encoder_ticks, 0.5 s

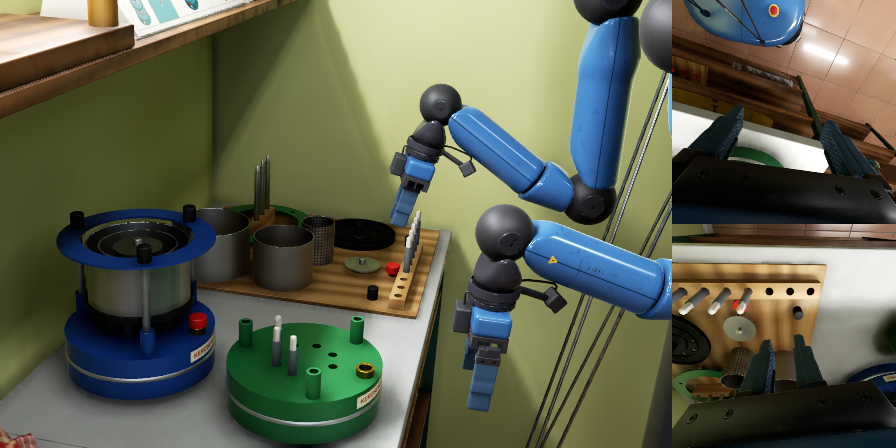R joints 2 -9 134 2 -110 -5, 396 -222 166, 26 2 -97, -6 100 0, 26. L joints 6 -25 135 0 -106 -6, 281 235 100, 6 0 -100, 0 100 0, 94. Torso joints 731. Base. Camera 429 1271 719, 5 -93 -36, -100 -8 5
2074,1940,3576,2068,797,1991,26,2114,1759,3585,2051,839,1981,94,731,0,0,2048

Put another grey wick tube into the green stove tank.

2214,1903,3538,2092,835,1861,26,2114,1759,3584,2051,839,1981,94,731,0,0,2048
